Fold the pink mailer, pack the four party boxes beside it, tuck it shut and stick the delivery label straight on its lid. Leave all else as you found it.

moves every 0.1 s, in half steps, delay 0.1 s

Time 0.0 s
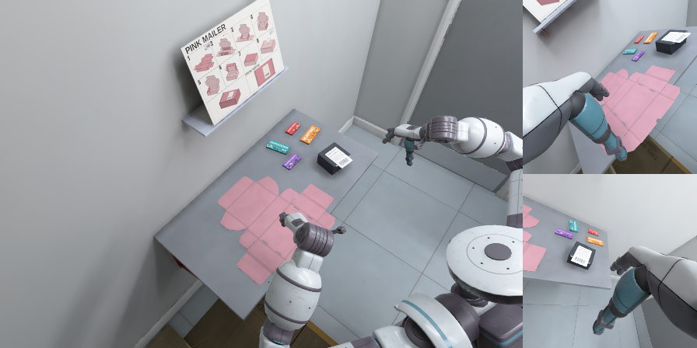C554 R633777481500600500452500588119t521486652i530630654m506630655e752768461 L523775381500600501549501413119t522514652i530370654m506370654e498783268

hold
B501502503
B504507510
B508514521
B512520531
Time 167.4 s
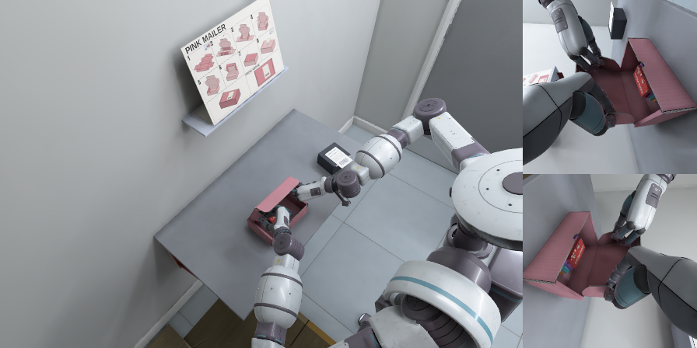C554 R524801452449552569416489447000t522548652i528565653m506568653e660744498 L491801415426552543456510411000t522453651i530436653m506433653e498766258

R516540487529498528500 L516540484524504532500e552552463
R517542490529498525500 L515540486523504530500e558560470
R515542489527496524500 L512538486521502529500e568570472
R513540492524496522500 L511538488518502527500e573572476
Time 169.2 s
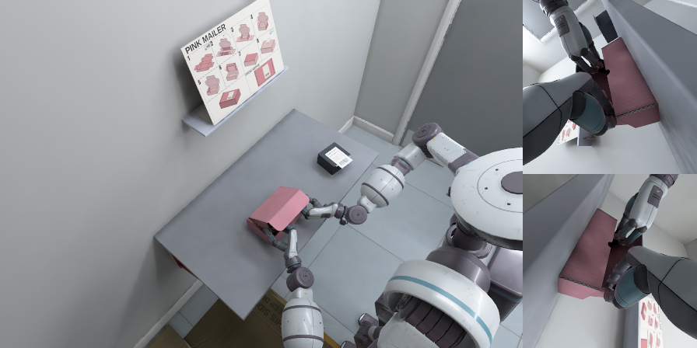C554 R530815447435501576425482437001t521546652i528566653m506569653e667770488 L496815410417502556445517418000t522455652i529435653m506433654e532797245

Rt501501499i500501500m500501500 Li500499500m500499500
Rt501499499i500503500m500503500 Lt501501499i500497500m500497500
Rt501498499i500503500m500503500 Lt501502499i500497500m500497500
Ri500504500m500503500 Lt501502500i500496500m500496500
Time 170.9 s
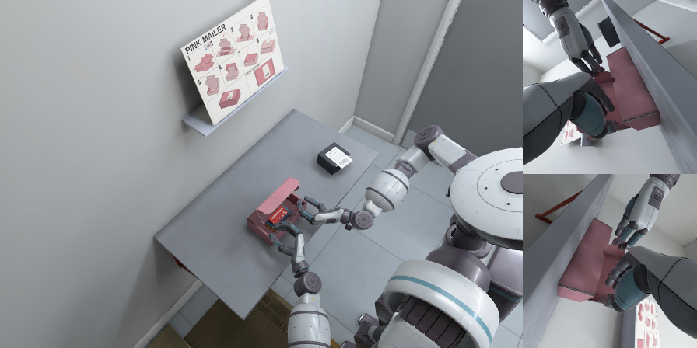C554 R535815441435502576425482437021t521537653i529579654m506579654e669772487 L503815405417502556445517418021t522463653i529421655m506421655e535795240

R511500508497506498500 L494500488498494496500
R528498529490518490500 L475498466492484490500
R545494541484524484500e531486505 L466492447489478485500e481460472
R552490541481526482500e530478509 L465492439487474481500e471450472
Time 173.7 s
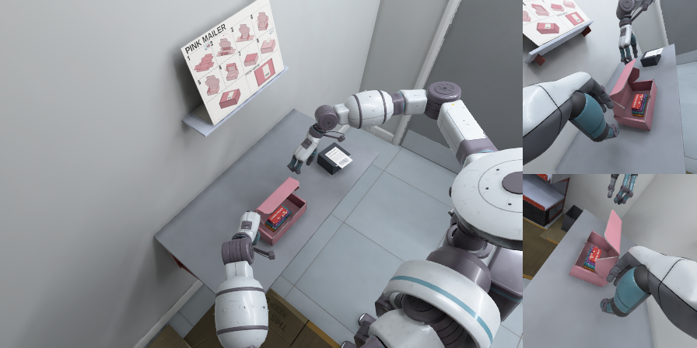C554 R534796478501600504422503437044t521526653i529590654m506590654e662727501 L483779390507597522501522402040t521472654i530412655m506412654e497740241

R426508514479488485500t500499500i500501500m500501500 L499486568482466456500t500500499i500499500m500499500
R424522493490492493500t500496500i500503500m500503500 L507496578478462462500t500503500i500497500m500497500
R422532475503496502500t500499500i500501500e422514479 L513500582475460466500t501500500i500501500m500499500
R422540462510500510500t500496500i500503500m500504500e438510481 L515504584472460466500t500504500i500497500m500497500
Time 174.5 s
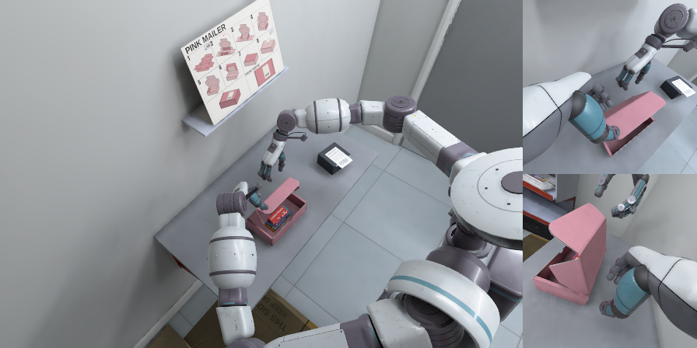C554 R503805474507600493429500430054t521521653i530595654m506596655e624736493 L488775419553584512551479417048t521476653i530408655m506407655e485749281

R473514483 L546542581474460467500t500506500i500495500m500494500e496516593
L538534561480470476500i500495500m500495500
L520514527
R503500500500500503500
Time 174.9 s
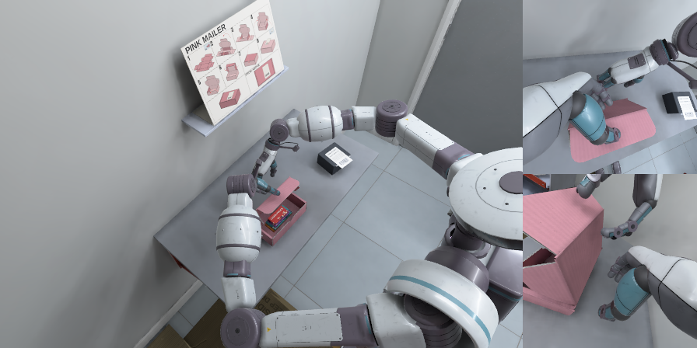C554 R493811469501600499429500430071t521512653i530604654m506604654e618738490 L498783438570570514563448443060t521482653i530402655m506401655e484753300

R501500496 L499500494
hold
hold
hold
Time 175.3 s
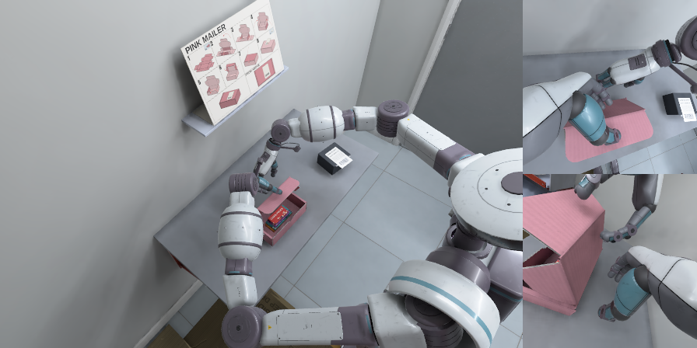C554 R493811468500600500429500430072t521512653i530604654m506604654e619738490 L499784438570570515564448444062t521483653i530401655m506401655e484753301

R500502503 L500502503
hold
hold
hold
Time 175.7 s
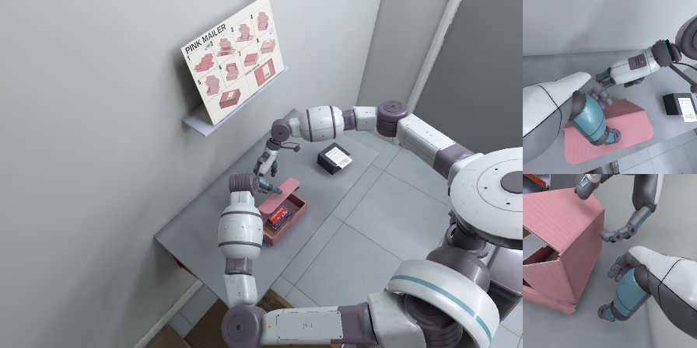C554 R493811469500600500429500430072t521512653i530604654m506604654e619738490 L499784438570570514564448444062t521483653i530401655m506401655e484753301

R499500502
R498504499m500501500 L502502501i500499500m500499500
R496518492t501499500i500501500 L510512497503498502500
R493534485 L517520490509498509500t500499500i500501500m500501500
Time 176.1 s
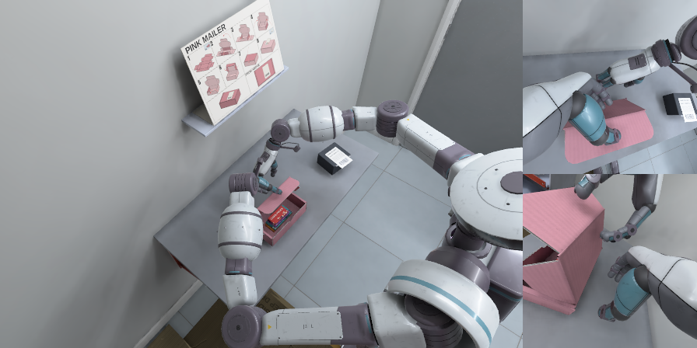C554 R493811469500600500429500430072t521512653i530604654m506604654e619738490 L499784438570570515564448444062t521483653i530401655m506401655e484753301

R491540481t500498500i500502500m500502500 L524524480513498516500i500501500
R490536476 L527520475518498523500t500498500i500502500m500502500
R485532465t500498500i500502500m500502500e480512486 L531522473520500524500t500496500i500502500
R482530453500498500500e474508484 L531524473522500525500t500493500i500503500m500502500
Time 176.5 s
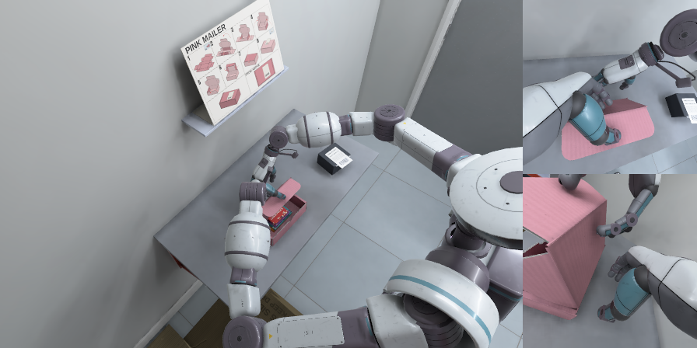C554 R491819465500600500429500430075t521510653i530606654m506606654e616743488 L503789435561576522570461440061t521483653i530402655m506401655e486756292

R478524448t500498500i500502500m500502500 L530526475523500526500i500503500
R482524449 L530532475525500527500
R495520458 L528534478527500528500
R511516471 L527536480529500532500
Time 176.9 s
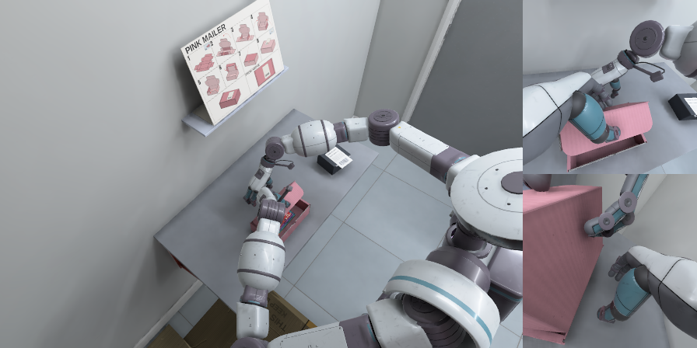C554 R487824456500600499430500429078t521509653i530607654m506607654e611745484 L507793431548581534575483436054t522477653i530405655m506402655e489761279

R510510485 L523536484531500536500
R505502496 L518536488534500539500t499497499i500503499m500506499
L513536492534500536500e555566453
L506532495530500533500i500505499e558566462
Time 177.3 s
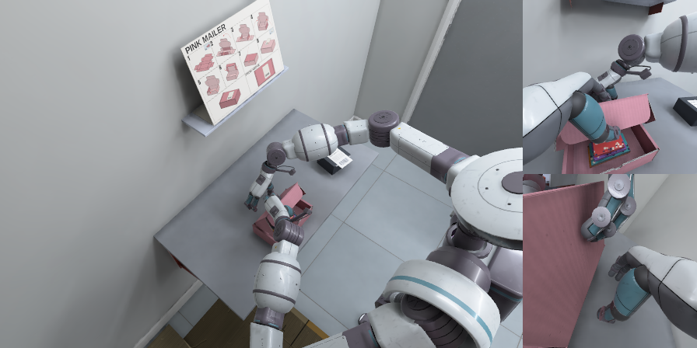C554 R488827450500600500429500429080t521508653i530608654m506608654e612746484 L511799428523580555574522436054t523476653i530404654m506401655e498771267

L503524500525500527500t499497500i500506500e556562473
L498514503523498523500t499495500e551556482
L496512502521498522500t499494500i500504500m500503500e552554485
L498514503518498523500t499493499i500505499m500504499e558560487
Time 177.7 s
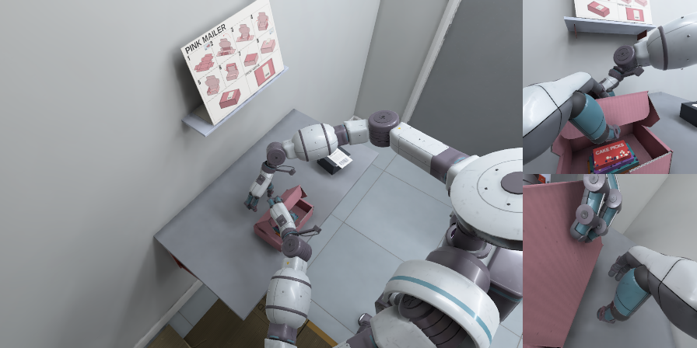C554 R488827450500600500430500429080t521508653i530608654m506608654e612746485 L512803428507571570566549443046t523474653i530408654m506406654e509783260

L497512505520500524500t499493499i499507499m500504500e567566491
L495512504519500521500t499492499i499508499m500504500e569564492
L497512500511498512500t499492499i500508499m500503500
Lt499492499i500509499m500504500
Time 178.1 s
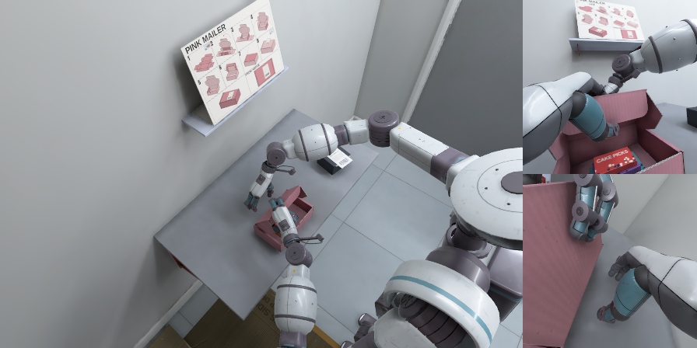C554 R488827450500600500430500429080t521508653i530608654m506608654e612746484 L511804428497561579556567451037t523468652i530410654m506411654e521795258

Lt500492498i500511498m500504499
Lt500490498i500512498m500505499
L497504500500500500500t500490498i500511498m500504499
Lt500490498i500510498m500504500
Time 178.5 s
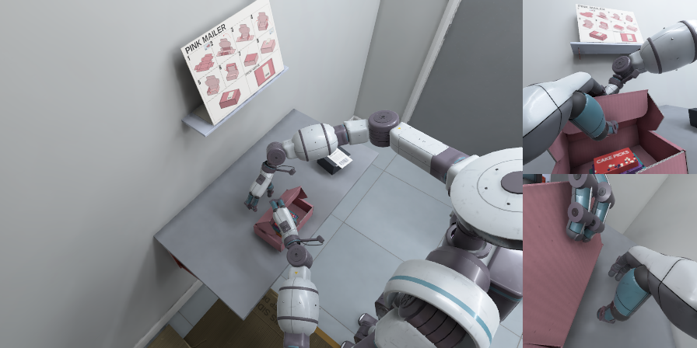C554 R488827450500600500430500429080t521508653i530608654m506608654e612746484 L511804428495560580555568452028t522463652i530415653m506415653e523797258

Lt500490498i500511498m500504500
Lt501490498i499511498m500504500
Lt501489497i499512497m500504499
Lt501494499i499508499m500503500
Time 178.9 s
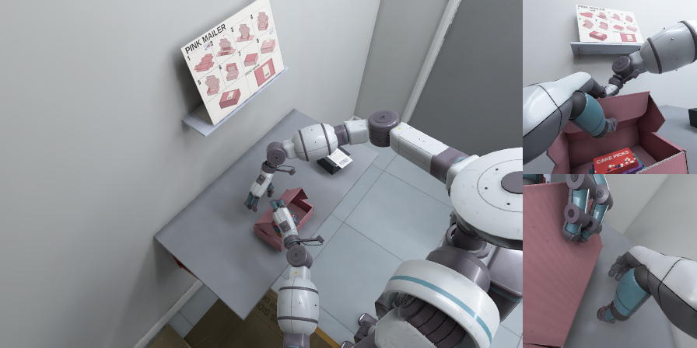C554 R488827450500600500430500429080t521508653i530608654m506608654e612746485 L511804429495560580555568452017t522457651i530420653m506420653e523797258

R498500499 Lt500499500i500504499m500501500
Lt499503501i500502500m500499501
Lt499505501i500500501
R500500500 Lt499505501m500498501
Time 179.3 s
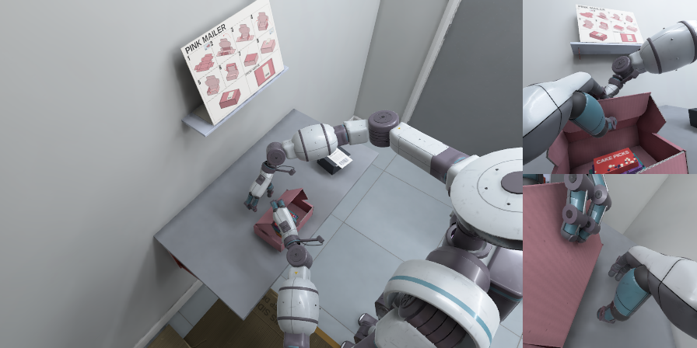C554 R488827450500600500430500429080t521508653i530608654m506608654e612746484 L511804428495560580555569452014t523456651i530422653m506422653e523797257

Lt499503501m500499501
Li500501500
Lt500501500
Li500501499
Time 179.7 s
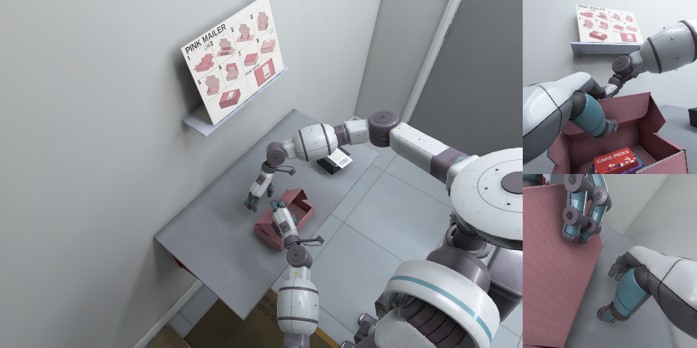C554 R488827450500600500430500429080t521508653i530608654m506608654e612746484 L511804428495560580555568452022t522462653i530420655m506420654e523797257

R503500495 L504502498500498500500i500501500
R512500486500498500500 L513504492502496501500i500501500
R518500481500496500500 L519504487502494501500t499500500i500499500m500499500
R519500479500496500500 L524504483t499501500m500499499
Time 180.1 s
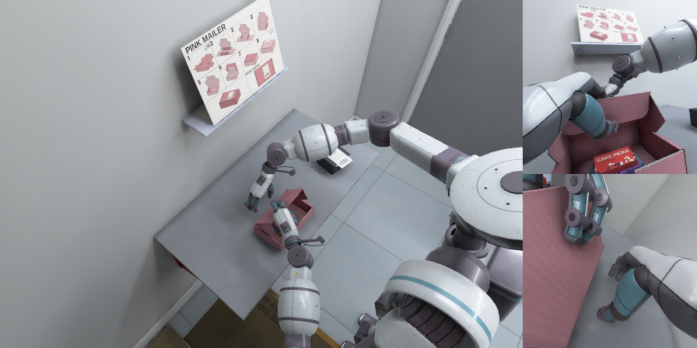C554 R489827449500600500430500429080t521508653i530608654m506608654e612746485 L512805428494560580556569453024t523464653i530418655m506419655e525798257

R518500481500496500500e508492506 L523506484500496500500
R517500483500496500500 L518510485498498499500
R515500486 L518512485t500501500i500500499m500499500
R514502488 L518508485500500503500t500501500e516506484
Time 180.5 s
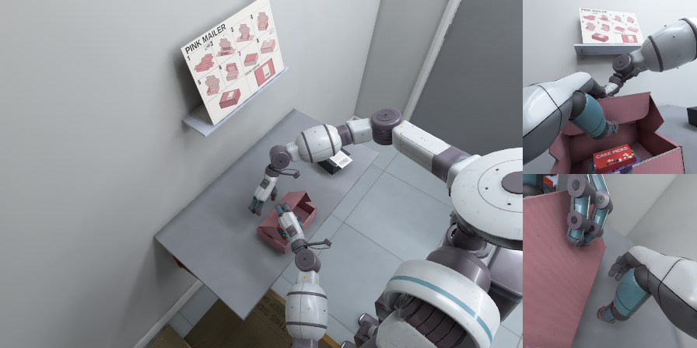C554 R493826445500600500432500427080t521508653i530608654m506608654e615745486 L516806424492560580557568455028t522465653i530416655m506417654e530800254

R510502492 L515504489502500504500e518508488
R505500496 Lt499500500i500502500m500502499e512504494
R501498498 L503500500i500503500
Lt499497500i500502500
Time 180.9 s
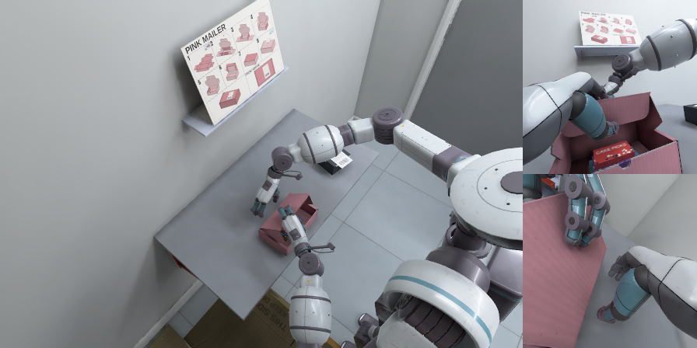C554 R495827443500600500432500426080t521508653i530608654m506608654e616745487 L519807422491559580556570455032t522468653i530415655m506415655e533801251

Lt500493499i500503499
Li500504499
Lt500495499
Lt500497499i500503499
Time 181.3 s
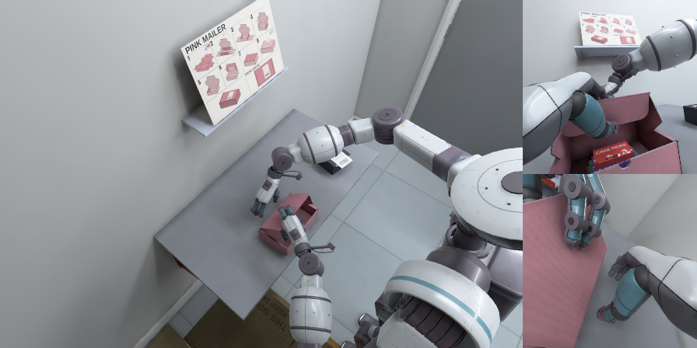C554 R495827443500600500432500426080t521508653i530608654m506608654e616745487 L519807422491559580556570455030t522465653i530415655m506415654e533801251

Lt500498500
R501500498 L500500500500500497500t500499500i500502500
R509500491500498500500 L500500500492498487500i500501500m500501500
R517500483500496500500 L502500501483496479500t500500499i500499500m500499500
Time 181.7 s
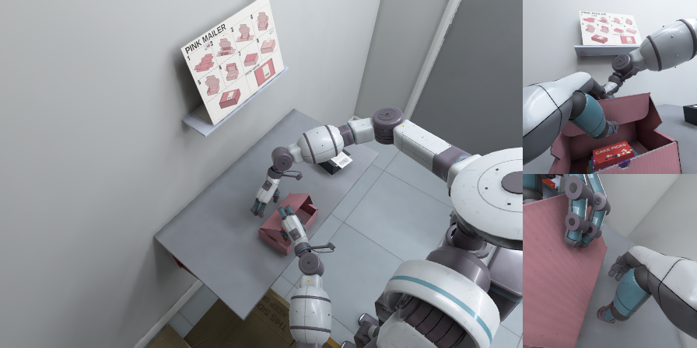C554 R495827443500600500432500426080t521508653i530608654m506608654e616745487 L519807422491559580556569455030t522466653i530415654m506415654e533801251

R519500479500496500500 L503502500478496475500t500501500
R518502481500496500500 L505506496478496475500t500499500i500501500m500501500e444460514
R511502491 L508508496482498477500t500499500i500501500
L506510495483500479500t501500499i500497500m500500499
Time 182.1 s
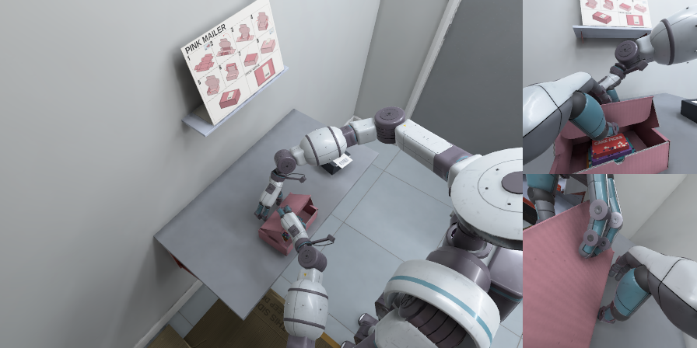C554 R499827439500600500434500425080t521508653i530608654m506608654e619745488 L520807421500570572568552449036t522469653i530414655m506411655e522794254

L506510495485500480500t501506499i500493500m500497499
L505510496487500484500t500509500i500493500m500496499
L503508500492500490500t500508500m499498499
Lt500505500
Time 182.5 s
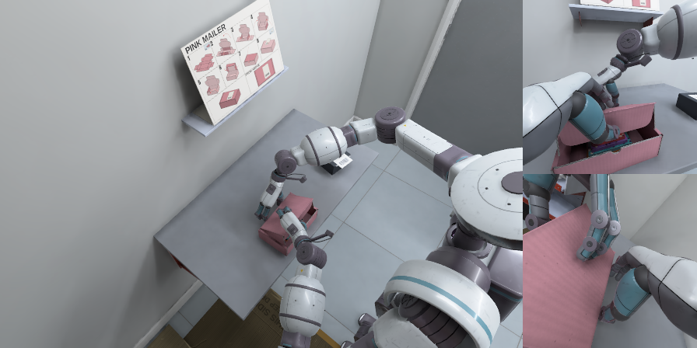C554 R499827438500600500435500424080t521508653i530608654m506608654e619745488 L522809420509576564575537445049t522476653i530408655m507404654e516789256

Lt500502500
Lt500498500i500501500m499499500
Lt500491499i500504499m500501500
hold
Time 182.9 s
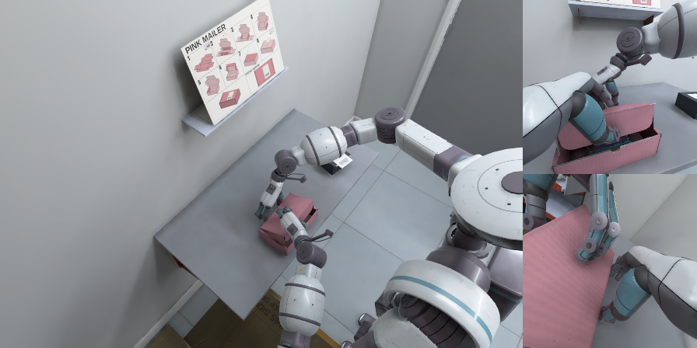C554 R499827438500600500435500424080t521508653i530608654m506608654e619745488 L522810419511577563575535444055t522480653i530407655m506402654e515789257

hold
Lt500494500i500501500
hold
hold
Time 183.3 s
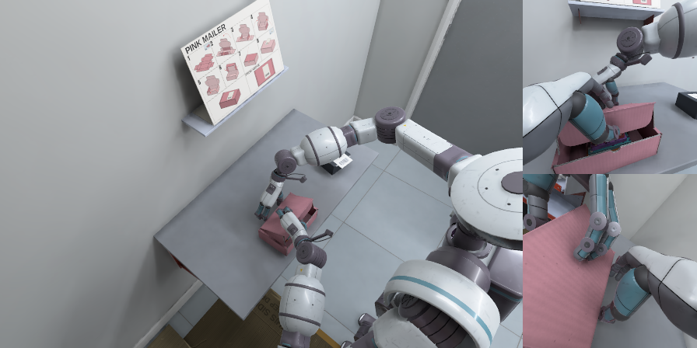C554 R499827438500600500435500424080t521508653i530608654m506608654e619745488 L522810419511577563575535444049t522476653i530411654m506401654e515789257

hold
hold
L501512498502500504500
L503522495505500506500t500500499i500498500m499503500
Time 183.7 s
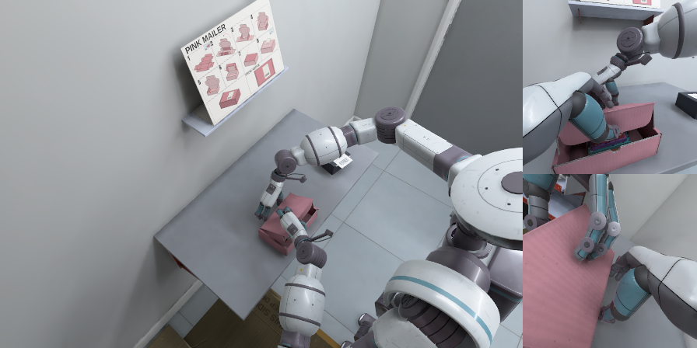C554 R499827438500600500435500424080t521508653i530608654m506608654e619745488 L522810419510577563575536444048t522474653i530411654m506401654e515789257

R500500500 L506522495503500502500t499505500i500494501m499502501
L505518496498500496500m499504500
L502512497492500487500t500507500i500492500m499501500e479482505
L502510497487500481500t500504500i500497500m499504500
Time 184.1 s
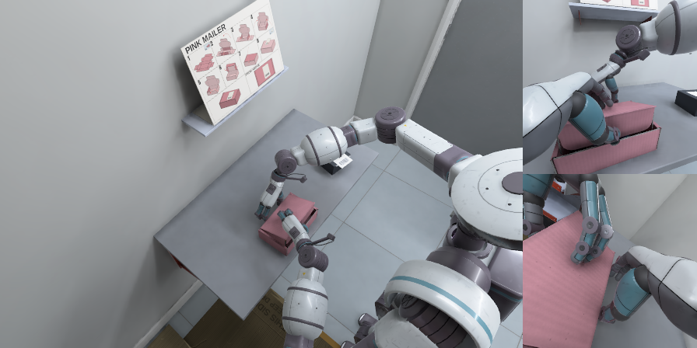C554 R499827438500600500435500424080t521508653i530608654m506608654e619745488 L524813418510576564575537445057t521480653i530406655m506399655e518791255

L501506498485500480500t500506500i500495500m499501500
L504504498485500480500t500503500i500498500m499503499
L505502496489500485500t501505500i500495500m499499499
L505504496492500490500t500501500i500498500m499502499
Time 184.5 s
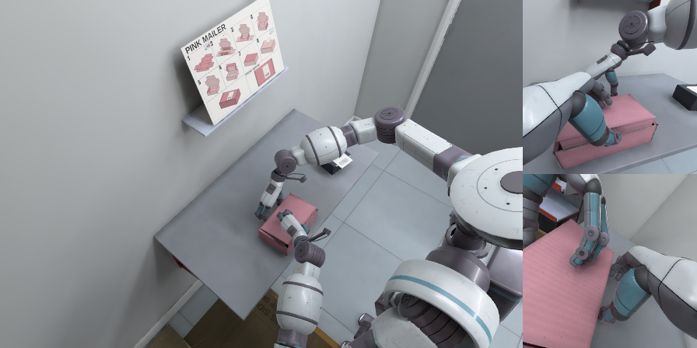C554 R499827438500600500435500424080t521508653i530608654m506608654e619745488 L525814417520580556579521442067t521486653i530400655m506398655e512786257

L505510496t500503500i500495500m499498500
L504514498498500496500t500504500i500494500m500497500
L501520498497500498500i500495500m500497500
L500524500497500498500t500502500m500498500
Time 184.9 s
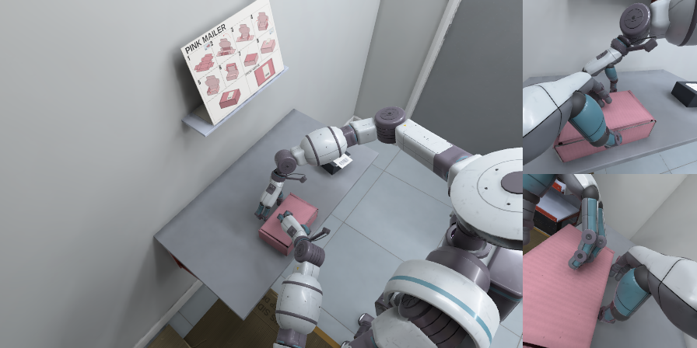C554 R499827438500600500435500424080t521508653i530608654m506608654e619745488 L526816416523581554579517441076t521490653i530394655m506394654e512785257

L499520502m499498501
hold
hold
R492472504t500502500i500498500 L492476504497510500500t500498500i500501500m498500501
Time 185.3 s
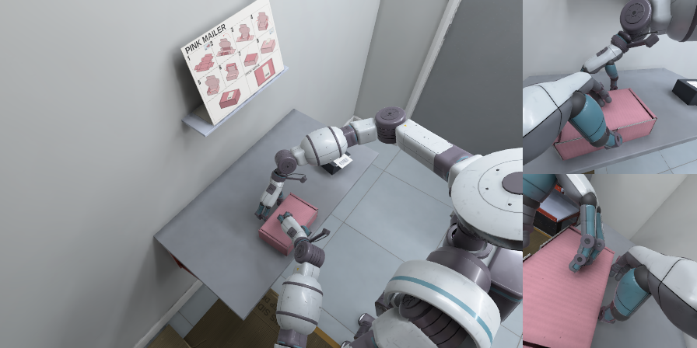C554 R500827438500600500435500424080t521508653i530608654m506608654e619745488 L526818416523581554579517441078t521491653i530393655m507393653e512786257

R489442509t500507500i500495500m500498500e497466508 L487446505495522507500t500493500i500504500m499502501
R491426513t500502500i500498500m500499500e502456511 L479440509495532511500t501486500i500509500m500505500
R502436514500504500500t500504500i500496500m500495500e512464514 L475462507492538514500t501482499i500511500m500507500
R521444522499512504500t500503500i500496500m500495500e537470524 L474478506493542517500t500501500i500501500m500502500
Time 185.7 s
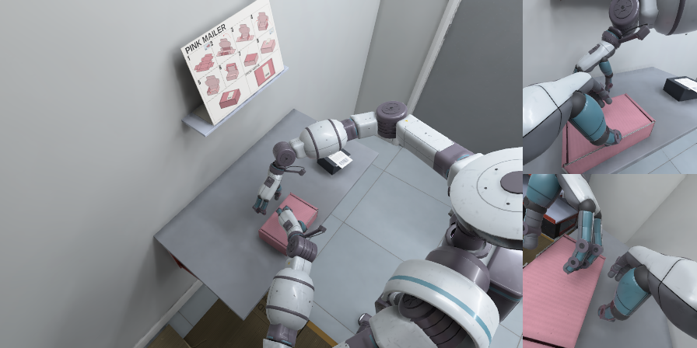C554 R498815440500600500434500425073t521512653i530605654m506607654e619740490 L523809417526585546567519428064t522482653i530399655m506396654e505776259

R535442537499520509500t500505500i500495500m500495500e567466533 L474478509493544517500t499504500i499500500m500503500
R558452550499526512500t500504500i500495500m500495500e597468539 L474480509494544515500t499503500i500501500m500501500
R576460558500532514500i500498500m500499500e619470539 L474482509494542515500t500499500i500502500
R586464562500538514500t501511499i500492499m500496499e637472535 L474482509495542518500t500498500i500503500m500504500
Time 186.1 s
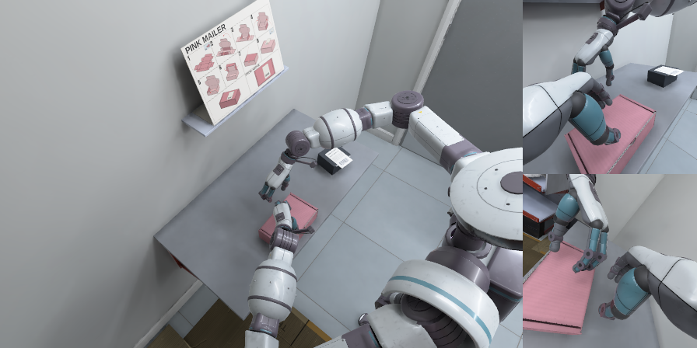C554 R507804449493600501423495437063t521517653i530599654m506600655e632732496 L518806418528590533538521410060t521481653i530402655m506399654e494760262

R590464560499540516500t500501500i500498500m500497500e642476524 L474480509495542518500t500497500i500504500m500505500
R599476557499544519500t500503500i500496500m500495500 L474482509493542517500t500496500i500504500m500505500
R608492551499548519500t499502501i500497501m500496501 L475486507493540517500i500505500m500505500
R608500544499550519500m500495500 L478486507494538515500t500497500i500504500m500505500
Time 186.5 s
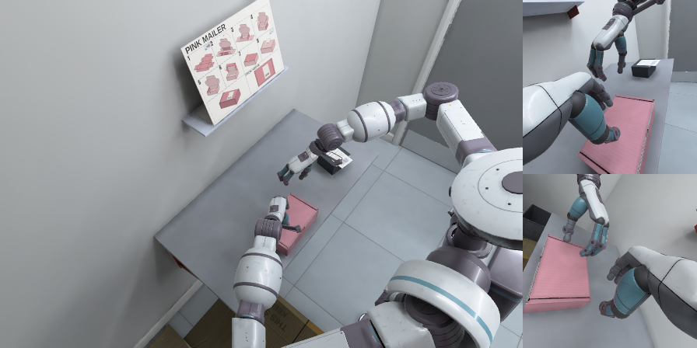C554 R527797462481598506408484464054t522521653i530594654m506596654e664728501 L512803419523595520506519402052t521478653i530406655m506404654e488748268

R603506538499548519500t500503500i500499500m500499500 L481484506495536514500t500497500m500505500
R600512536501548520500t501510498i500494499m500496499 L481486506495536514500t500495500i500504500m500501500
R601514537501548520500t500502500i500498500m500497500 L480488508492536514500t500501500i500501500m500501500
R604514536501550520500t500502500i500498500m500499500 L478488507492536514500t500499500i500504500m500503500e486484544
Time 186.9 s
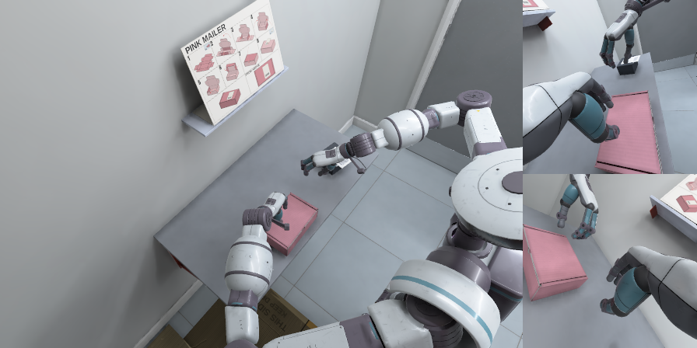C554 R547798469471595513404472495045t522526653i530591654m506593654e695734497 L508800420517598513481516403045t521474653i530410655m506409654e485744275

R609516540501554520500t500508499i500494500m500497500 L480486508493536517500t500496500i500504500m500505500
R613516540501556523500t500501500i500497500e595482462 L478486507493538517500t500496500i500505500m500505500
R618516541501558523500t499500500i501500500m500499500e580472466 L478486507493540517500t500496500i500504500m500505500
R617516543501560523500t500503500i500498500m500498500e565474470 L479490505491538516500t500496500m500505500
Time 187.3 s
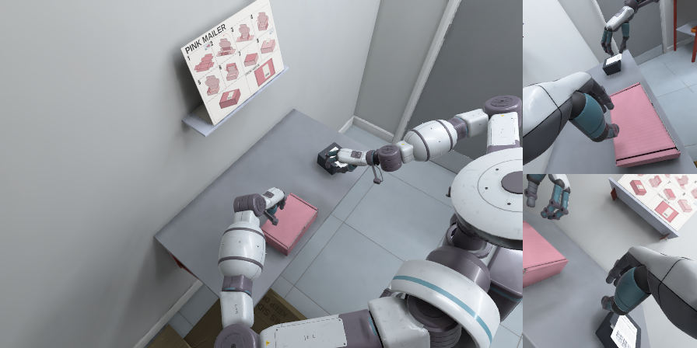C554 R573800478463589528418455535035t522532653i530585654m506589654e720733487 L503797421506600504450506414036t522471653i530416655m506414654e482741284

R618516544501560523500t500500501i500499500m500498500e547474474 L485492504495524511500m500503500
R611516541501556520500t500501500m500499500 Li500503500m500501500
R570514525502536511500t500506498i500495499m500497499 Lt500494499i500505499m500502500
Rt500499500i500501500m500498500 L500500500499500502500t500499500i500499500m500501500
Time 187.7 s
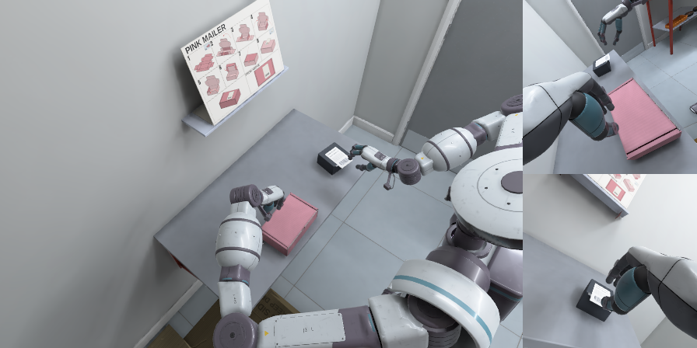C554 R597802487462582542447443563033t521532653i530585654m506587654e732726481 L501796421501600500438501422029t522468653i530419655m506417654e481740291

R501506506 Li500498500
Ri500503501 L499502502m500499500
hold
R500500500500502500500
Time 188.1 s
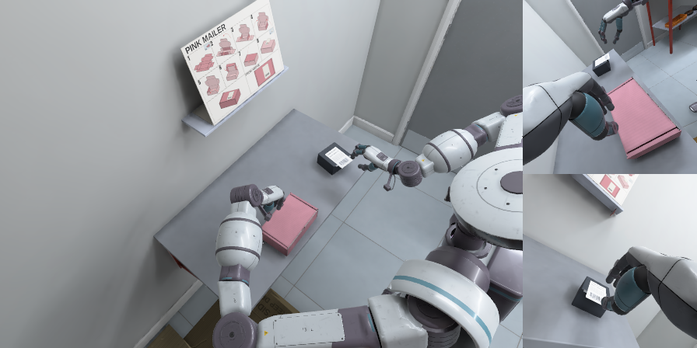C554 R598802488464582545448443564034t521532653i530586655m506585654e732726481 L500796421500600500438500422028t522467653i530418655m506418654e481740291

L501498498
L501498498
hold
hold
R500532507506510516500i500499500m500499500
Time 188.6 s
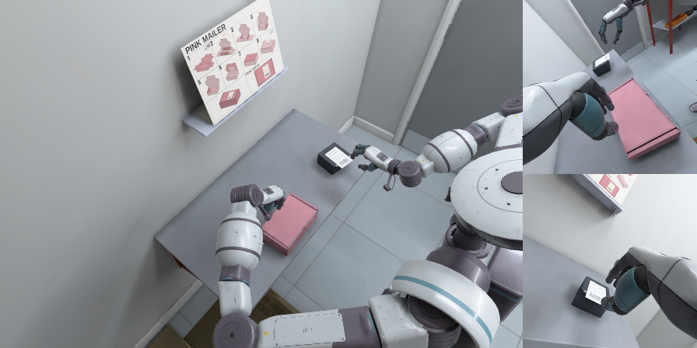C554 R598802488464582545449443564034t521531653i530585655m506585654e732727481 L501795421500600500438500422029t522467653i530418655m506418654e481740291

R499562512510518534500t500501500i500498500
R498578510515522542500t500503499m500501500 L500502500
R492572514516522540500t500506499i500496499m500499500
R483556520511516530500t500501500i500499500m500498500
